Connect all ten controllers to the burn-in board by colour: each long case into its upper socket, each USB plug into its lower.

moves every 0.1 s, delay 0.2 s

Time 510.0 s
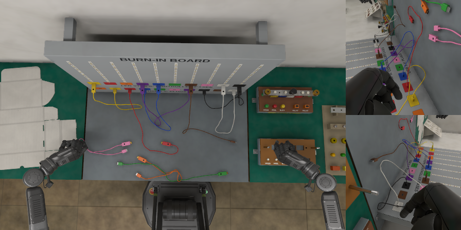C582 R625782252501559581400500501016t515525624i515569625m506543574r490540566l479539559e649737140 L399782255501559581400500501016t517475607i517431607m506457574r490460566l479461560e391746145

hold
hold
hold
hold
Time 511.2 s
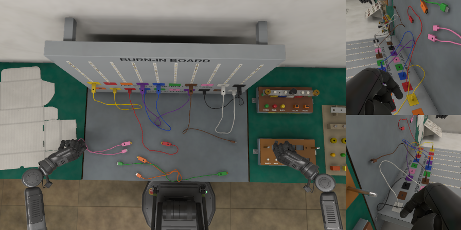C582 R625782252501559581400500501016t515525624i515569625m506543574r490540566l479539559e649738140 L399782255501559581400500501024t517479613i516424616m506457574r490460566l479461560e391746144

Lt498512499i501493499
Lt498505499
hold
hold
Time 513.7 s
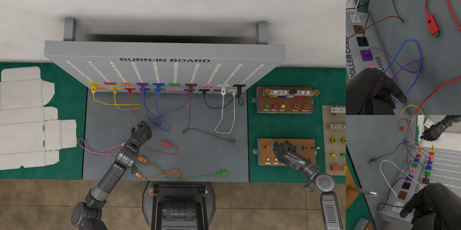C582 R625782252501559581400500501016t515525624i515569625m506543574r490540566l479539559e649737140 L468797269458575551410475464016t515475624i515432625m507456575r490460567l479461559e421773179

L532506487498480501500
L532506486501479500500
L531507486504479500500e537510498
L531507487507480501500e530507500
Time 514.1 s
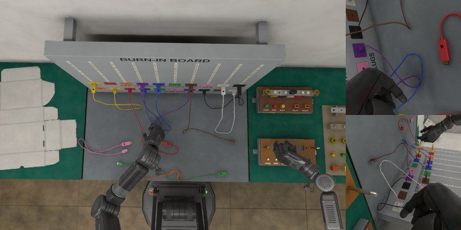C582 R625782252501559581400500501016t515525624i515569625m506543574r490540566l479539559e649737140 L480800264446578532424470443017t515475624i515431625m507456575r490460566l479461559e438779183

L531507488509481502500e529506499
L530506488511482502500
L530507487512483503500
L530507487513484504500
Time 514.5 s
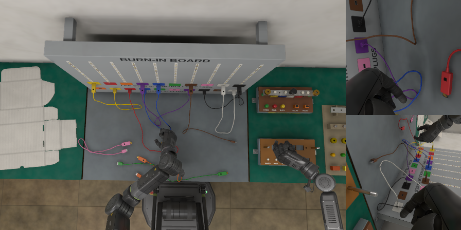C582 R625782252501559581400500501016t515525624i515569625m506543574r490540566l479539559e649737140 L492802258437575522443475422017t515475624i515431625m507456575r490460567l479461559e451783183

L530507487513485505500
L527512487513485505500e530498502
L521517488512486506500e521494511
L504519494511488506500e507494513
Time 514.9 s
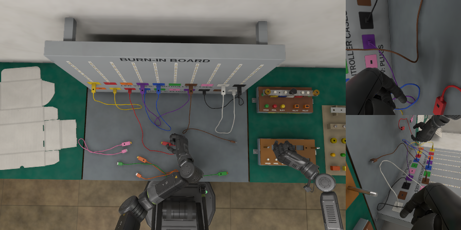C582 R625782252501559581400500501016t515525624i515569625m506543574r490540566l479539559e649737140 L504805253429568519463487408017t515475624i515431625m507456575r490460567l479461559e465785180

L487518500508491504500e499499504
L477515503504495502500e491502497
L479511503501498501500
L487506503
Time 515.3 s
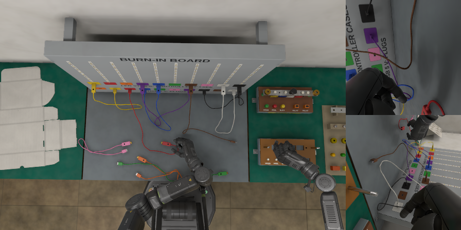C582 R625782252501559581400500501016t515525624i515569625m506543574r490540566l479539559e649737140 L507811250421560516479499402017t515475624i515431625m507456575r490460566l479461559e469783183

hold
hold
L500499500
hold
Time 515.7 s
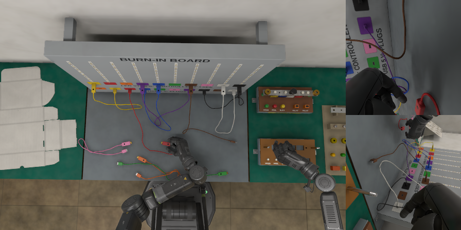C582 R625782252501559581400500501016t515525624i515569625m506543574r490540566l479539559e649737140 L501815251420559515481500402017t515475624i515431625m507456575r490460566l479461559e466784182

L499502500t500495500i500505500
L499509500
L499514500500501500500i500505500
L499514500t500497500i501505500
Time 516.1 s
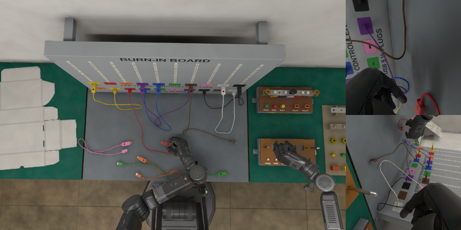C582 R625782252501559581400500501016t515525624i515569625m506543574r490540566l479539559e649737140 L502815251421559515481500402015t515474624i515432625m507456575r490460566l479461559e466784182

L499510500t500497500i501505500
L499505501t500497500i500501500
Lt500499500
Lt501497499i501506498m500500499r500500499
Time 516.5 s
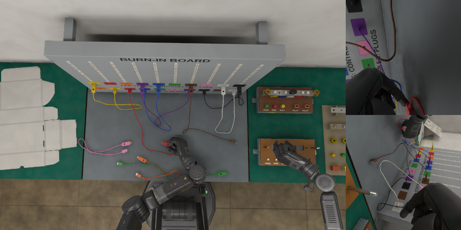C582 R625782252501559581400500501016t515525624i515569625m506543574r490540566l479539559e649737140 L502820251420558516480500402007t515469624i516438626m507456575r490460566l479461559e466784181

Lt501492498i502511497m500500497r500500497l500499498
Lt501488496i502514495l500500497
Li502513496m500500497r500500497
Lt502488497m500500497r500500497l501500497
Lm500500497r500500497
Lm500500497r500500497l501499498
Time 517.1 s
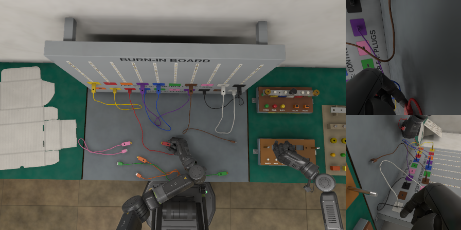C582 R625782252501559581400500501016t515525624i515569625m506543574r490540566l479539559e649737140 L502820251421559516480500402005t515468624i516440625m507456572r490460563l479461557e466784181

Lm500500497r500500497l500500498
L499500500t502486496i503515495m500500497l500500498
L499494500t503476491i505524490m500500497r500499498l500499498
L499487500t504469486i506531484m500500497
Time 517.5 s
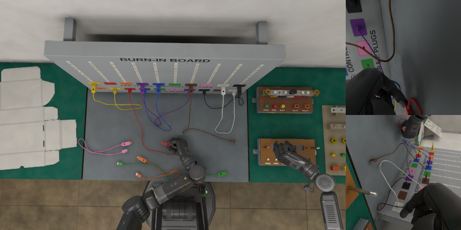C582 R625782252501559581400500501016t515525624i515569625m506543574r490540566l479539559e649737140 L502820251421559516480500402005t515468624i516440625m507456567r491460559l479461554e466784181

L499479500t504471487i506528486m500500497r499499499l500499499
L499473501t503478492i504522491r499499498l500499499
L498467501t502486496i503515495m500499498
L497463501r500499499l500499499
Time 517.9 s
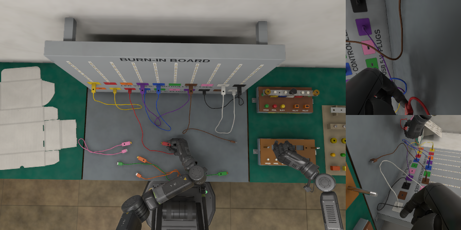C582 R625782252501559581400500501016t515525624i515569625m506543574r490540566l479539559e649737140 L502815251421559516480500402004t515467624i516441625m507455564r490459558l479459552e466784181

L492460503r500498499
L485458506t502485495e491495514
L471460511e480494515
L460467515e471494513
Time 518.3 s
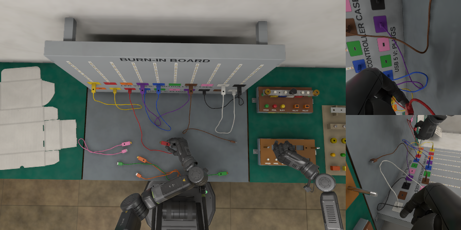C582 R625782252501559581400500501016t515525624i515569625m506543574r490540566l479539559e649737140 L500800251421559516480500402005t515468624i517441626m507455562r490458556l478458551e465783183

L453477517499501499500
L455485516497503498500
L460490514493507496500t503483495i502517494
L465492513490511495500
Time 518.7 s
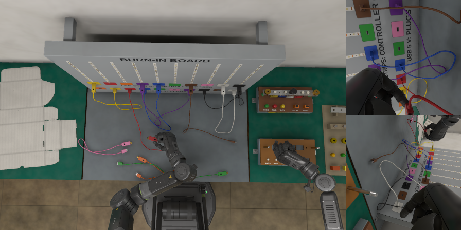C582 R625782252501559581400500501016t515525624i515569625m506543574r490540566l479539559e649737140 L485788257422560516479499402005t515468624i517440626m507455562r490457556l478458551e455781188

L469493512488513495500
L470494511488515495500t503480493i502521492
L471494510487516495500t503477491i502524489
L472494510487516495500t504474489i504527487
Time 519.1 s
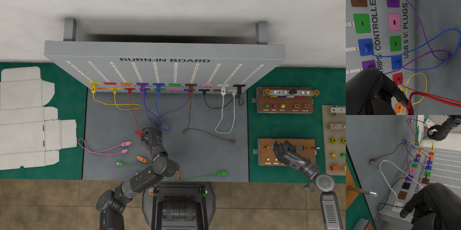C582 R625782252501559581400500501016t515525624i515569625m506543574r490540566l479539559e649737140 L471786262429568519462486409005t516467624i517440626m507455562r490457556l478458551e438778188

L473493510488517496500t504471487i503530485
L472493510489518497500t506468485i502532482
L472493510490519498500i506531484
L472493511491519499500
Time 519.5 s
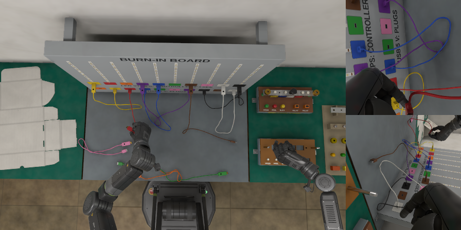C582 R625782252501559581400500501016t515525624i515569625m506543574r490540566l479539559e649737140 L462784266437574522444476421004t515467624i516441625m507455562r490457556l478458551e429774188

L472492512494520500500
L472491512498521500500
L473490514502521500500
L475489515504520499500
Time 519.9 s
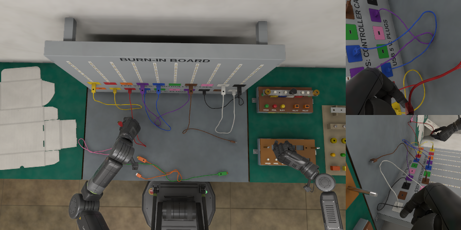C582 R625782252501559581400500501016t515525624i515569625m506543574r490540566l479539559e649737140 L451781270444577530425469441004t517467624i516441625m507455562r490457556l478458551e418766188

L478488516507520498500t502471487i506529485
L480487518509519497500t501476490i505524489
L483486519511518496500t500482494i503518493r500499499
L486485520511518494500t500486495i503515494
